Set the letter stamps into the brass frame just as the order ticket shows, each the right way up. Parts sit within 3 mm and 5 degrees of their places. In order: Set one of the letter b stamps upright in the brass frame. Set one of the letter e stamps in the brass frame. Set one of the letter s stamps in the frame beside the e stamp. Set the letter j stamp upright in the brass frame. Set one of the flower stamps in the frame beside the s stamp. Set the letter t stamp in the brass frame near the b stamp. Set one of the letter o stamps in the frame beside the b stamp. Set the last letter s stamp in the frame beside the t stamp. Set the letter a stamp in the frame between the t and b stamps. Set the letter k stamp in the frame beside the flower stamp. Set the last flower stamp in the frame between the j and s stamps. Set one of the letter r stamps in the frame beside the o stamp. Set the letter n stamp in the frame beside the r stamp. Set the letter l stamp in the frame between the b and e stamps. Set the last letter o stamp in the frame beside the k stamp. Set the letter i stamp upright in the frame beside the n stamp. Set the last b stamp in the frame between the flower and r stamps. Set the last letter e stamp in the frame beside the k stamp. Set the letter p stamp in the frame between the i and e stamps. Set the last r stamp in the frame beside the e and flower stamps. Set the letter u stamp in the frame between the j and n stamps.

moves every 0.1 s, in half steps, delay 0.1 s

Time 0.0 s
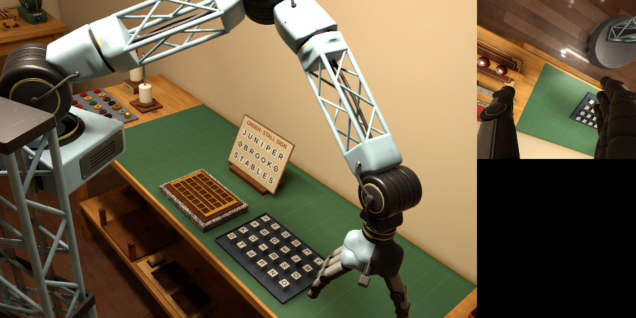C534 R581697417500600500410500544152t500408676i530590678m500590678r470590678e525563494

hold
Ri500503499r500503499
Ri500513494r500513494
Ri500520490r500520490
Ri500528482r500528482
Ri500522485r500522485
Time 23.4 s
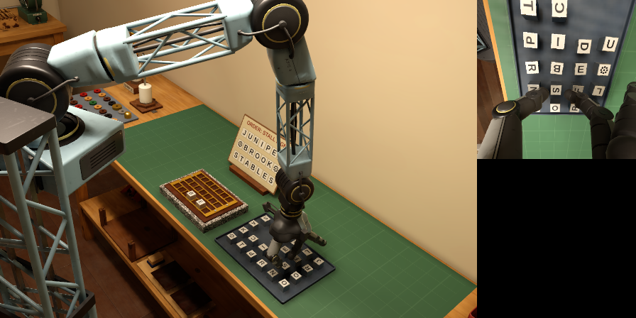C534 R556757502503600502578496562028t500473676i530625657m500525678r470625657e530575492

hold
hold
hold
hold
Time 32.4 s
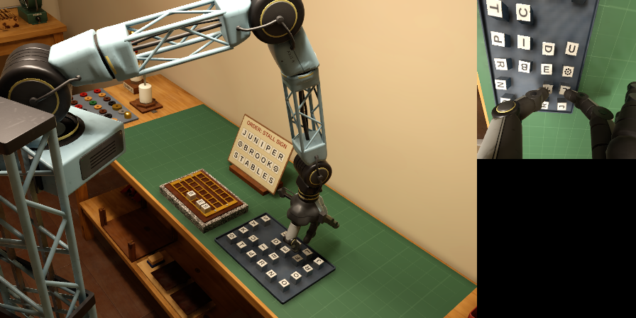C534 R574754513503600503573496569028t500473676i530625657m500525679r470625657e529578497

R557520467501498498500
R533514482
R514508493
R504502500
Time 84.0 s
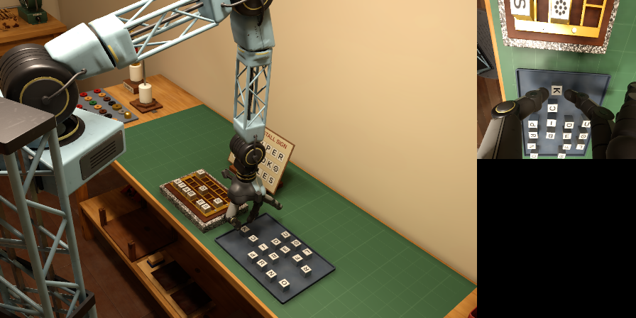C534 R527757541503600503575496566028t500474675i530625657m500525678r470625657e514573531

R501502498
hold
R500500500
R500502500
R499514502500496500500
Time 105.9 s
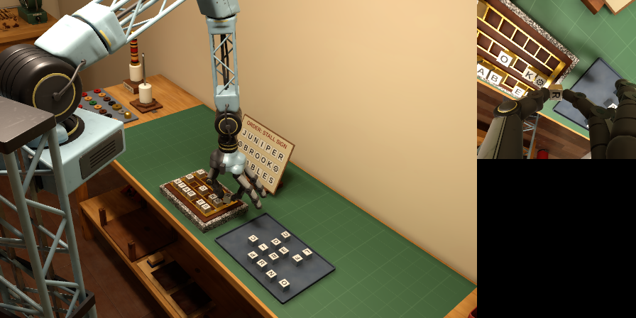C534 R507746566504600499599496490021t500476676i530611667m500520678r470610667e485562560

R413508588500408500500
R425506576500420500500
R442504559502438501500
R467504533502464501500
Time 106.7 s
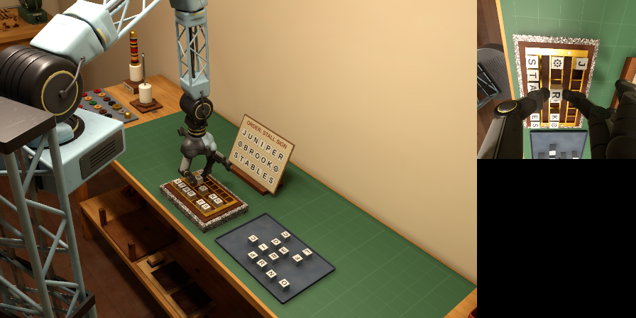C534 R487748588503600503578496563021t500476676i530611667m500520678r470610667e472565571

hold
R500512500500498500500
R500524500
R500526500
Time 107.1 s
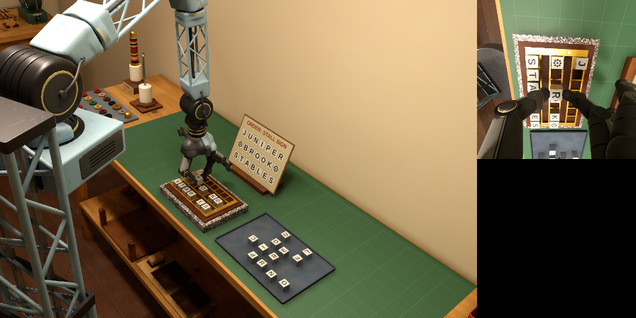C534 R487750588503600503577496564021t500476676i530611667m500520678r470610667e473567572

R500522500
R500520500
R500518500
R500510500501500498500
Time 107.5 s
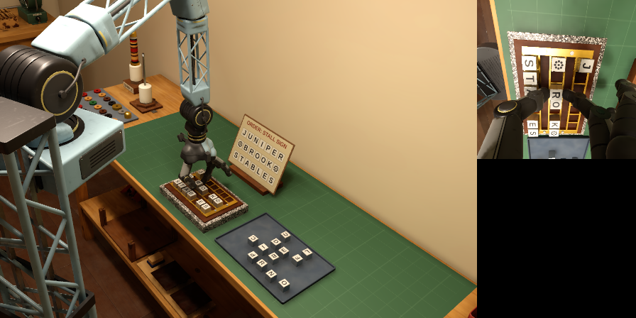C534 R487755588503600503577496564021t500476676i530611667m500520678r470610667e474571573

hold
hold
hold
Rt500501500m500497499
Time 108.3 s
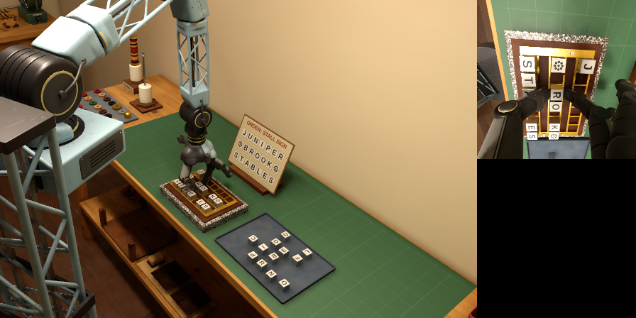C534 R487755588504600503577495564022t500477675i530611667m500522679r470610667e474572573

Rt500497500m500501499
Rt500496500m500502499
Rt500495500
Rm500501500
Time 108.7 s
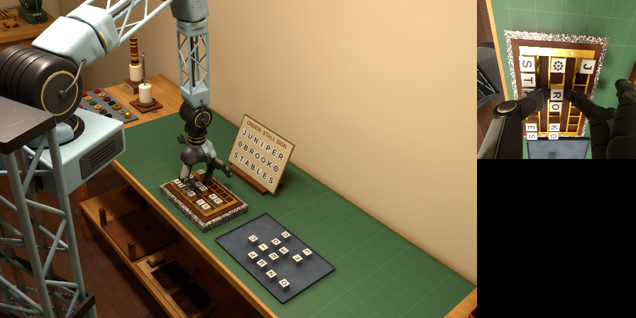C534 R487755588504600503577495564024t500476675i530611667m500524678r470610667e474572573

R500500500t500495501
R502500501t500495501
R502494501
R501486498t500496501
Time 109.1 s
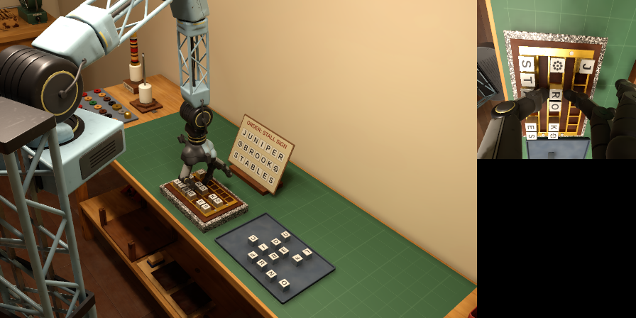C534 R487755588504600503577495564028t500473675i530611667m500524678r470610667e473571573

R503478495
R509472486t500501500
R522476466t500502500i500503498m500501500r500503498
R538482442t500503500i500508494r500508494
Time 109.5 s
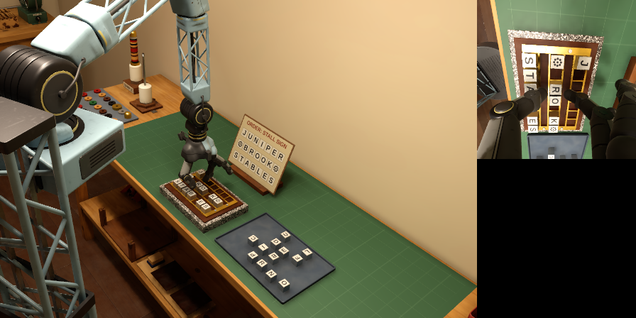C534 R488750586504600503577495564030t500471676i530611667m500524678r470610667e476566569

R552490421t500502500i500510492r500510493
R559496406499500502500i500510493r500509493
R562500399i500507495r500507495
R562500399i500504497r500505496
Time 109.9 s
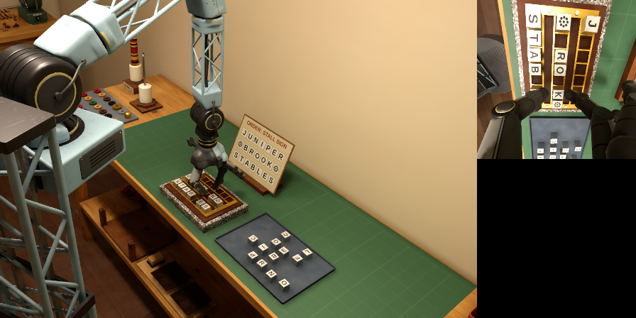C534 R501748565504600503577495564028t500473675i530623658m500525678r470622659e492564555

R562500399500502500500
R562500399
R565500398i500502498r500502498
R565500398
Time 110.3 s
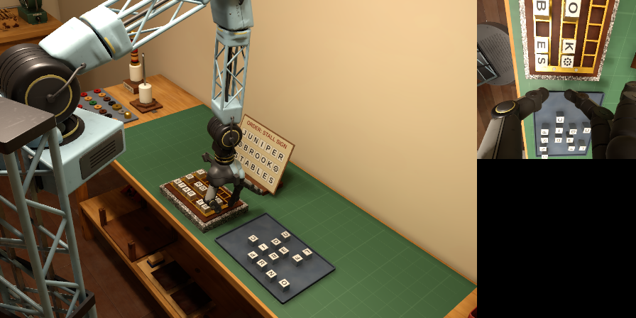C534 R513748546504600503577495563028t500473675i530622660m500525678r470622659e508564535

R562500399
R562502399
R562508399500502500500
R562516399
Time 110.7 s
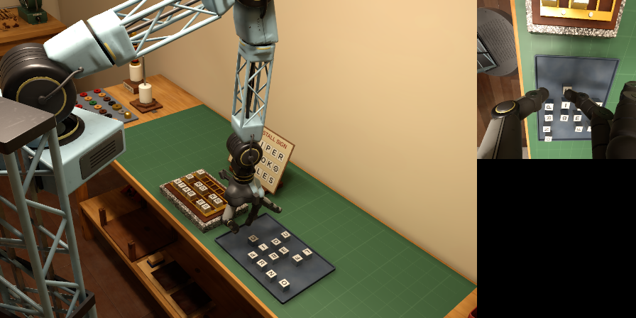C534 R529749521504600503578495563028t500473675i530622660m500525678r470623659e520565514

R562522399
R561524402
R555522415500502500500
R543522432
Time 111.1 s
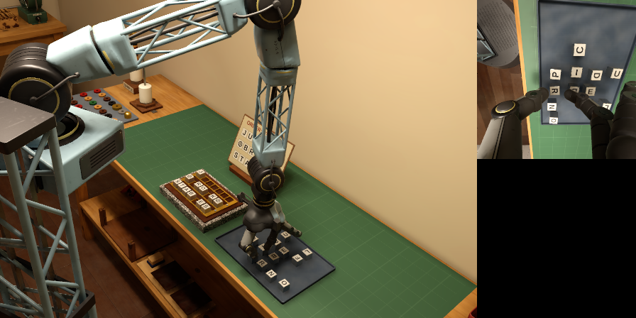C534 R542754500503600503578496562028t500473675i530622660m500525678r470623659e528570493

R526518457
R512510479
R503504493
hold
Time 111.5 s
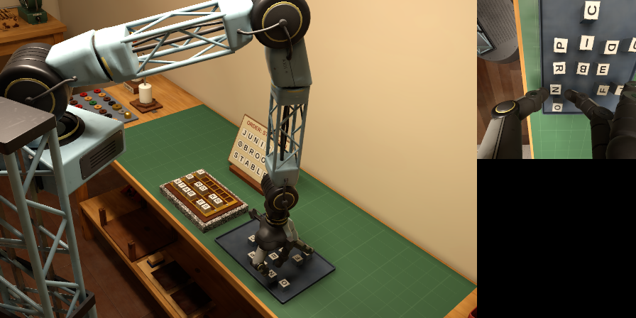C534 R546757494503600503578496562028t500473675i530622660m500525678r470623659e530573487

hold
hold
R499516502
R500530500500498500500
R500532500
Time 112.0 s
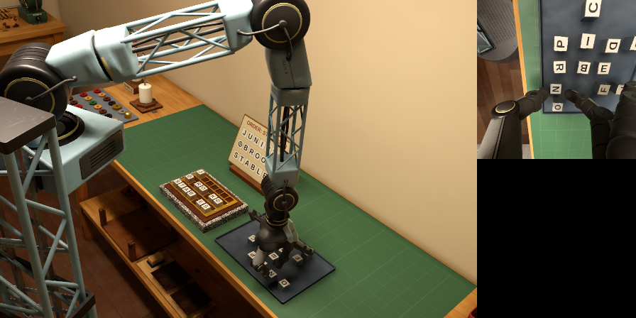C534 R546760494503600503578496563028t500473675i530622660m500525678r470623659e531576487

R500522500
hold
R500502500
hold
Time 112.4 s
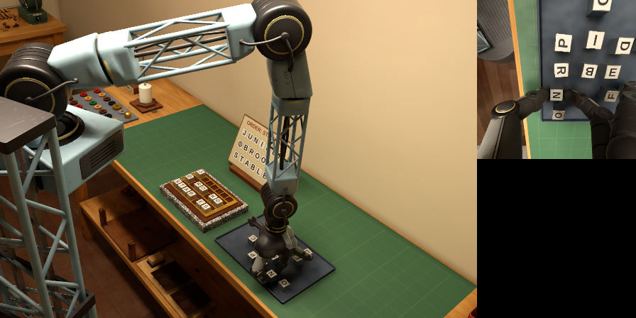C534 R546763494503600503578496563028t500473675i530622660m500525678r470623659e531579487

hold
Rt500501500m500498500r500502498
Rt500504500m500495500
hold
Rt500504500m500495500
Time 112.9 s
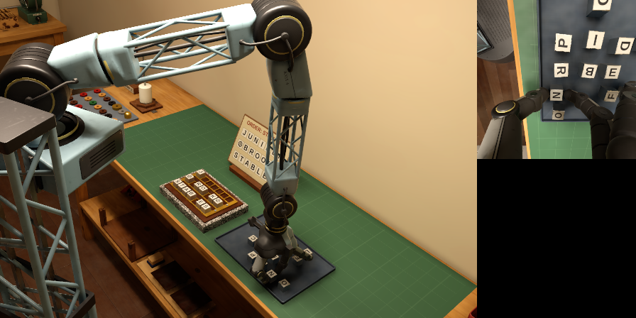C534 R546763494503600503578496563023t500476675i530622660m500522678r470622659e532579487

Rt500499500m500499500
Rt500502499i500501499m500495498r500501499
Ri500499501r500498501
Rt500503499i500497502r500497502
R500498500i500497502m500496499r500497502
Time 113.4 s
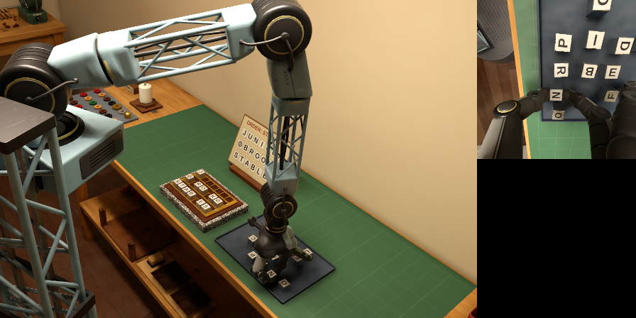C534 R546763494503600503578496563021t500476675i530620661m500520678r470617663e532579487

R500488500i500497502
R499476502i500494504r500502498
R497460505i500493505
R491450514
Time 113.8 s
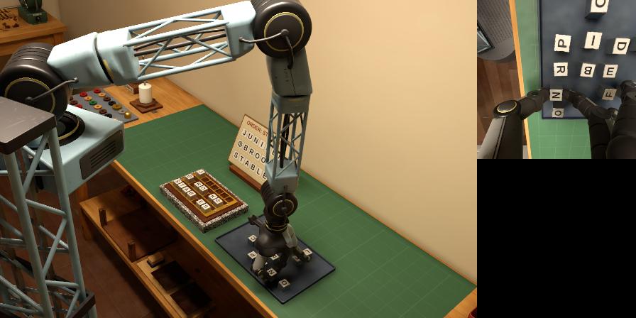C534 R546758494503600503578496563021t500476675i530614665m500520678r470611668e530574487

R481444537
R469446563
R457456588
R450470603
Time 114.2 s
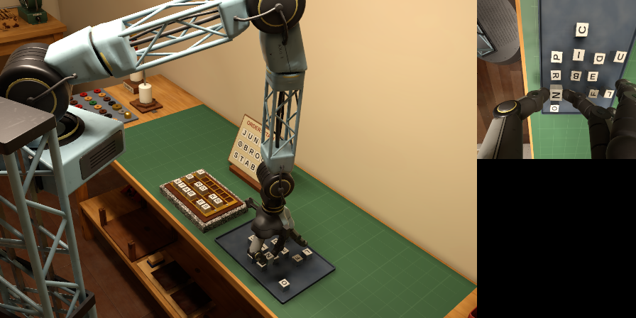C534 R541748504504600503578495563021t500476675i530611667m500520678r470611668e524563499

R448486608
R447496610
R445500609
R445500609
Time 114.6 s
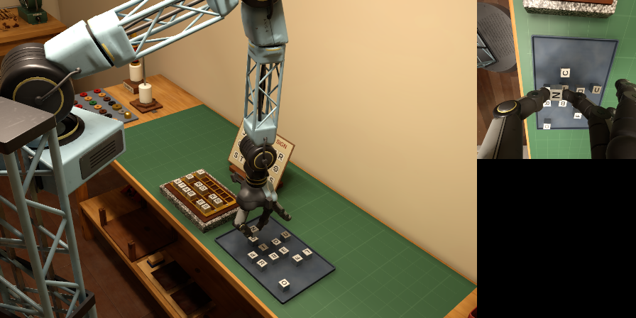C534 R529745528503600503578496563021t500476675i530611667m500520678r470611668e515561521

R447500610
R447500610
R447500610
R447500610500498500500
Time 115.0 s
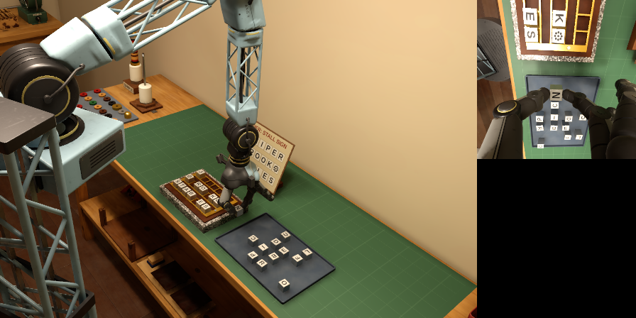C534 R516745555503600503578496563021t500476675i530611667m500520678r470611668e502562543

R445500609
R447502610
R448504608
R450506604
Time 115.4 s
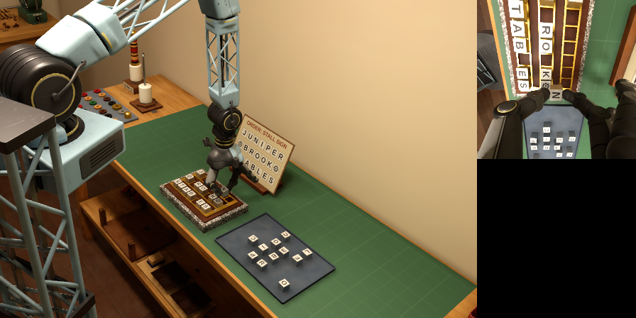C534 R505746578503600502577496563021t500476675i530611667m500520678r470611668e486564561

R455506592e424516564
R464506574e434516551
R476504546e462512529
R490504522e483506512
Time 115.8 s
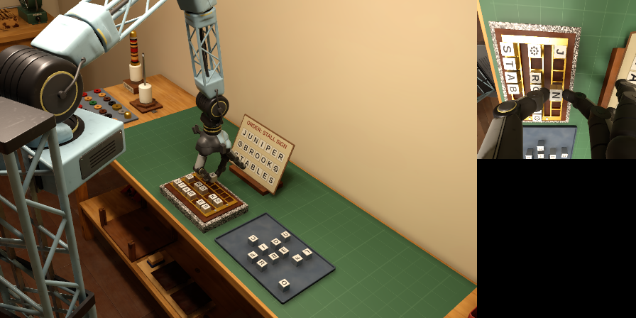C534 R496747595503600502577496563021t500476675i530611667m500520678r470611668e472567572

Re497502503
R499500502
hold
hold
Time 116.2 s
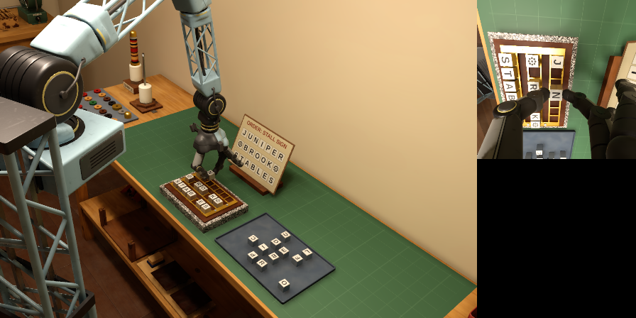C534 R496748596503600503577496563021t500476675i530611667m500520678r470611668e471567572

R500512500
R502524501
R502526501499500502500
R500522500
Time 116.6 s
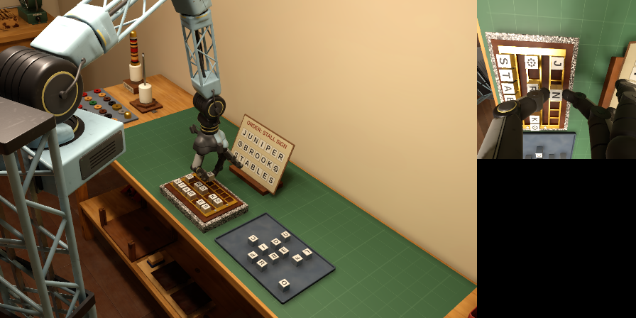C534 R496751596503600503577496563021t500476675i530611667m500520678r470611668e472571573

R499520497
R500518500
R500510500
hold
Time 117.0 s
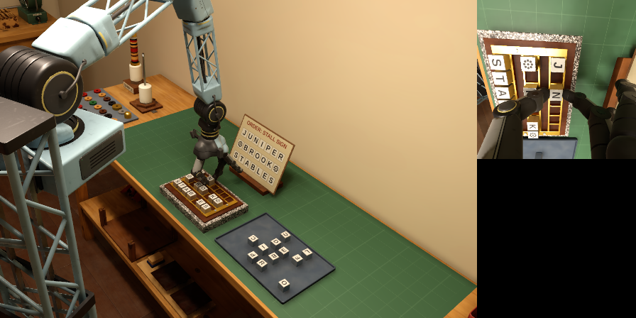C534 R496755596502600502577497563020t500476675i530611667m500520678r470611668e473574574

R499500497
hold
Rm500497499r500505497
Rt500501500m500499500r500502499
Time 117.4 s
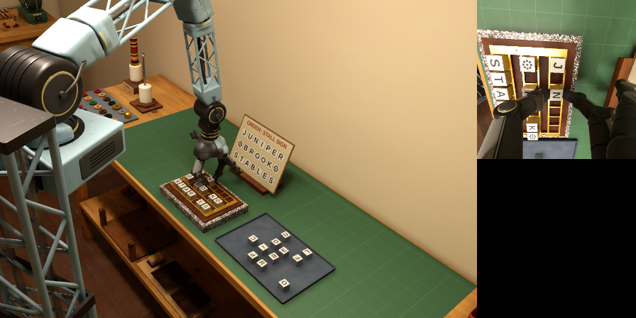C534 R496755596502600502577497563020t500477675i530611667m500520678r470611668e474574574

Rt500499500m500501500r500499500
Rr500498502
Rt500498500r500497502
Rt500497500m500500499r500501500
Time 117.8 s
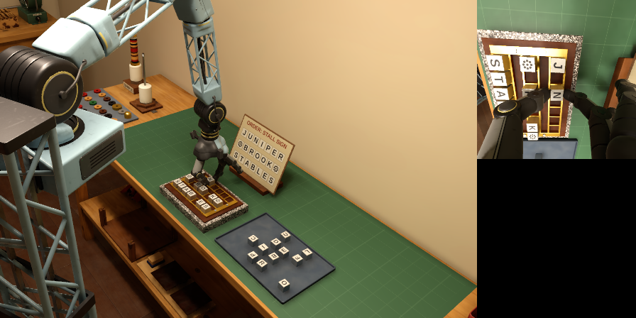C534 R496755596502600502577497563022t500477675i530611667m500522678r470611668e474574574

Rt500496500m500501499
hold
R500500500t500495501m500501500r500499501
R502500501
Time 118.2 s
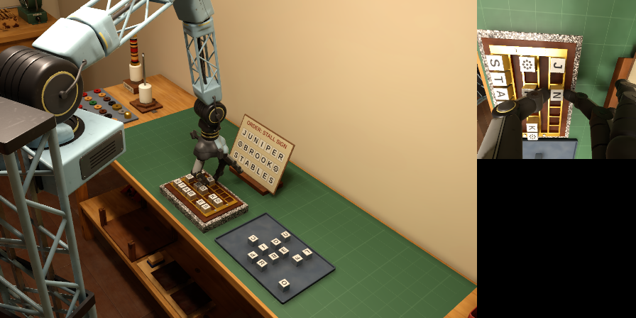C534 R496755596502600502577497563024t500476674i530611667m500523678r470612668e474574574

R502500501t500495501r500499500
R502494501t500496501
R501486498t500496501
R504478495500504500500t500498501
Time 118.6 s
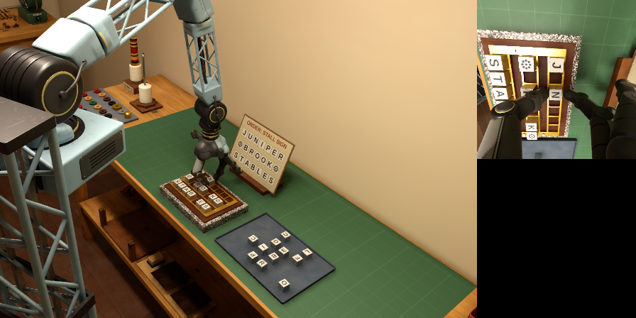C534 R497754596502600502577497563028t500472675i530611667m500523678r470606672e473573573

R511472490500508500500t500501500
R529474471500518500500t500502500i500505496m500501500r500511492
R549482452500528500500i500509493r500510493
R566492434500538500500i500511492r500516488
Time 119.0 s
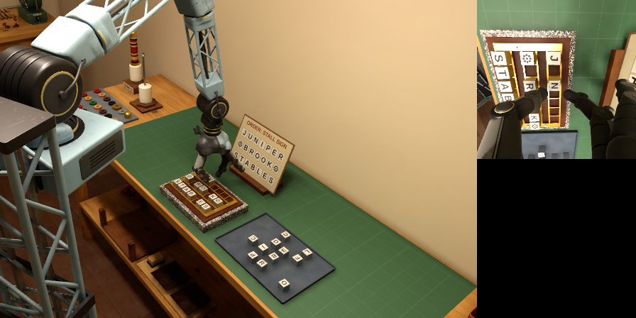C534 R501749591503600502583496555028t500472676i530613666m500524678r470608671e477568569

R577496423500546500500i500509493
R582498417500550500500r500508493
R583500415500552500500i500502498r500505496
R584500413498552499500i500504496r500505496
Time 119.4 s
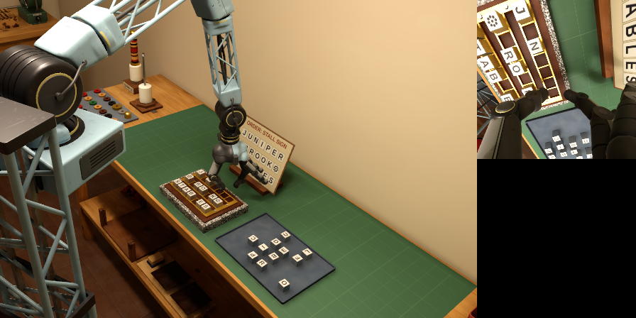C534 R518748575503600501597496523028t500473676i530621660m500524678r470618663e490568559

R583500415498550499500r500509492
R582500417500550500500r500505496
R585500416500550500500r500504497
R585502416498550499500
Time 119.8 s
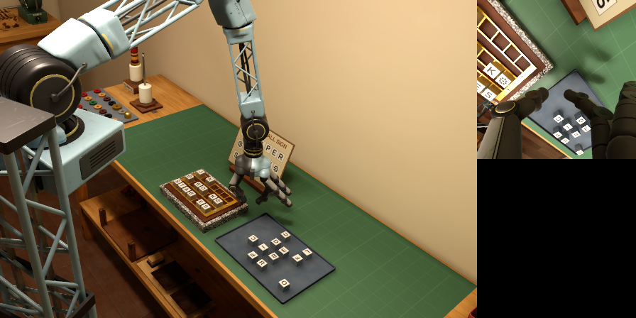C534 R536748556503600499599497484028t500473676i530622660m500524678r470623658e501569549

R583504415499550497500
R582508417499550497500
R583514415500550500500
R583522415500550500500
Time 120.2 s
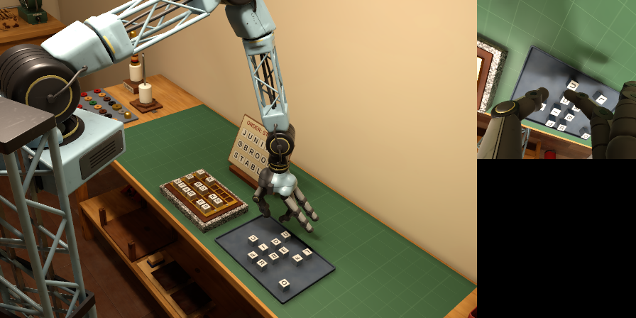C534 R555750538503600498586496448028t500473676i530622660m500524678r470624658e509575541

R582524419499550497500
R570524429499542497500
R555520442501534498500
R536516466501522498500
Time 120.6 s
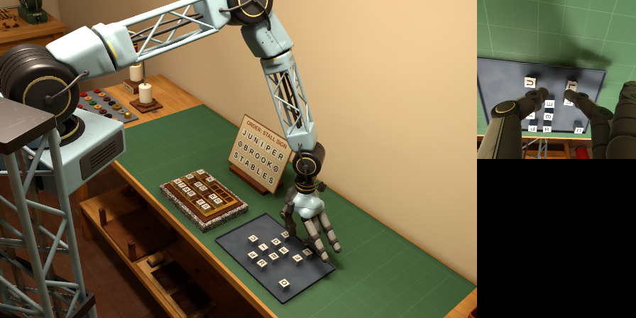C534 R572755520502600497561496421028t500473676i530622660m500524678r470624658e516585535

R517512482498510499500
hold
hold
R500498500501500498500
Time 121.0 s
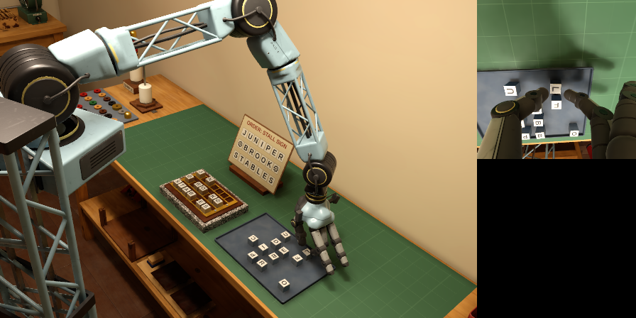C534 R575757518502600496557496418028t500473676i530622660m500524678r470624658e517588535

hold
R500500500
R499504502
R500516500
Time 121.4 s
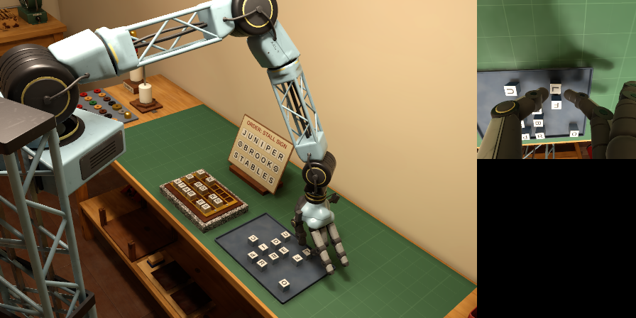C534 R575757518503600496557496418028t500473676i530622660m500524678r470624658e517588535

R500526500500502500500
R500528500
R499522502
R498512499
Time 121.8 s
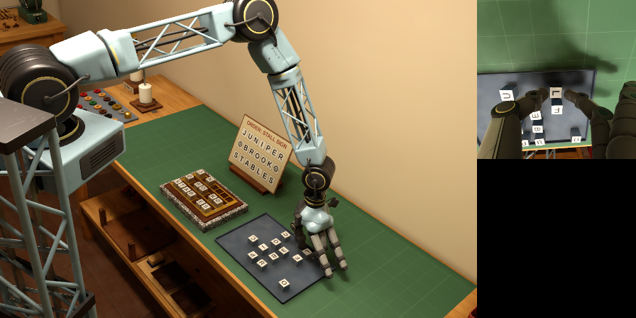C534 R575762518502600496556496417028t500473676i530622660m500524678r470624658e518593534

R500502500
hold
hold
Rt500501500i500503497m500499500
Rt500504500m500496500
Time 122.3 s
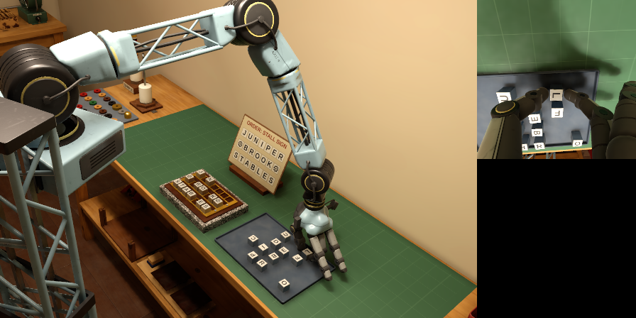C534 R575763518502600496556496417026t500474675i530621660m500523678r470624658e518593534

hold
Rt500504500m500496500
Rt500504500m500496500
R500500500t500501500i500503497m500497499r500500499
Rt500501499i500500499m500496498r500497502
Rt500503499i500499501m500494498r500496503
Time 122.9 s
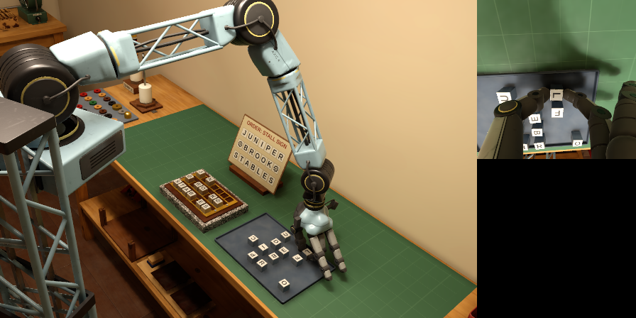C534 R575763518503600496556496417021t500477676i530620661m500521678r470622659e518593534

R500498500i500499501m500495499r500498502
R500488500r500501500
R499476502i500499500
R494462504500496500500
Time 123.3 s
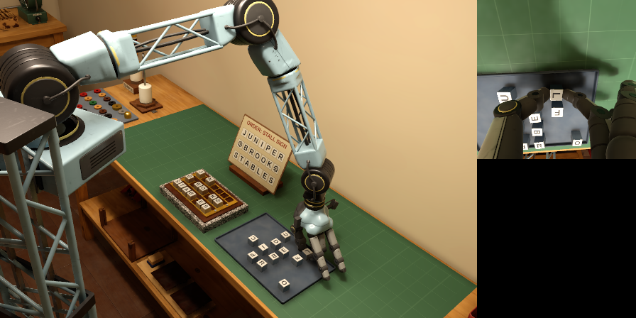C534 R575761518503600497556496417021t500477676i530618663m500520678r470617664e518591534

R483450508500492500500r500497502
R464444521500480500500i500495503r500496503
R438446535499468502500
R416456549499456502500i500495504r500496503
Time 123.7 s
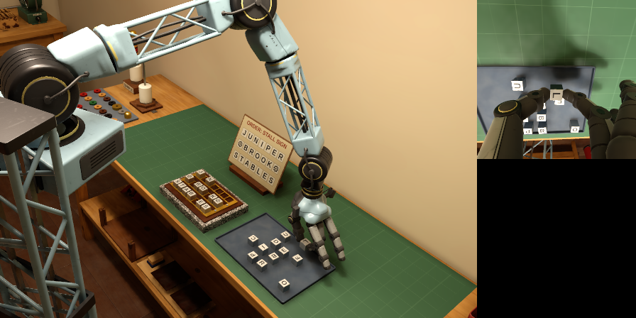C534 R569751521503600497565496424020t500477676i530614665m500520678r470615665e514577535

R398470559499446502500
R392484562500442500500
R392494562500442500500
R392500562499442502500
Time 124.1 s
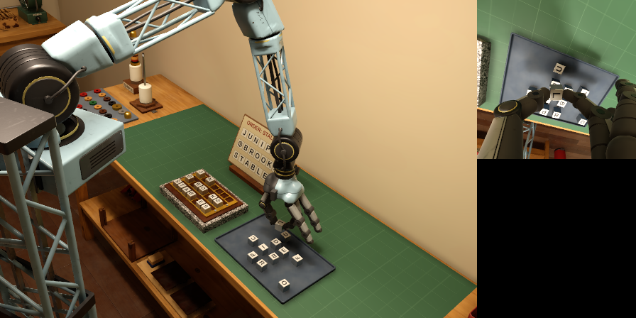C534 R544745535505600498592495461020t500477676i530611668m500520678r470611668e508565536

R391500564499442502500
R391500564501444503500
R390500562501444503500
R391502560499442502500
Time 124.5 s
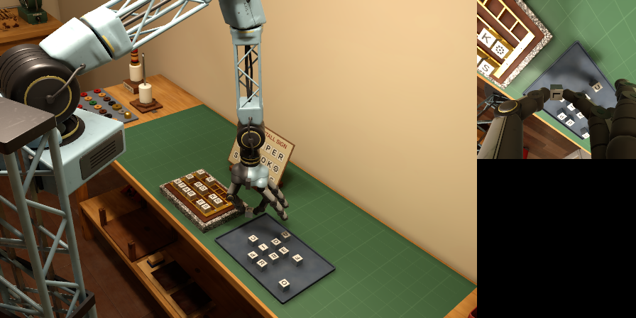C534 R520745549505600500600495504020t500477676i530611668m500520678r470611668e502562542

R392502562499442502500
R391504564501444503500
R395506560502446501500
R410506551500452500500
